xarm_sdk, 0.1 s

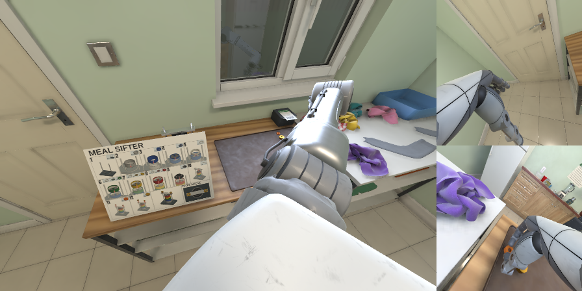R 15 -853 26, -3 2 -100, -80 60 3, 6, tips 17 35 122, 18 68 123, 7 47 74, -11 44 66. L 490 447 372, 0 0 -100, -100 0 0, 104, tips 9 10 133, 25 -112 135, 6 -113 135, -11 -113 131. Base. Head -51 45. Camera 103 -65 626, 44 -55 -71, -78 -62 0
right.set_servo_cartesian([14.9, -853.3, 26.0, 178.1, 0.0, -126.6])
right.set_gripper_position(53)
right.move_thumb(17.1, 34.7, 121.7)
right.move_index(18.1, 67.8, 123.3)
right.move_middle(6.9, 46.9, 74.3)
right.move_ring(-10.6, 43.8, 66.0)
left.set_servo_cartesian([490.0, 447.5, 372.3, 179.9, 0.0, -90.0])
left.set_gripper_position(850)
left.move_thumb(8.8, 9.9, 133.1)
left.move_index(24.9, -112.5, 134.8)
left.move_middle(6.5, -112.6, 135.3)
left.move_ring(-11.4, -113.3, 131.3)
base.move(0.0, 0.0, 0.0)
head.move(-51.5, 45.1)

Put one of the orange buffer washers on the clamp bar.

right.set_servo_cartesian([15.0, -853.0, 43.8, 178.0, 0.1, -126.7])
right.set_gripper_position(0)
right.move_thumb(17.1, 37.1, 121.0)
right.move_index(18.5, 64.5, 122.1)
right.move_middle(6.9, 46.8, 74.1)
right.move_ring(-10.6, 44.8, 64.6)
left.set_servo_cartesian([490.0, 447.6, 372.1, 179.9, -0.1, -90.0])
base.move(0.0, 0.1, 0.0)
head.move(-51.3, 45.0)
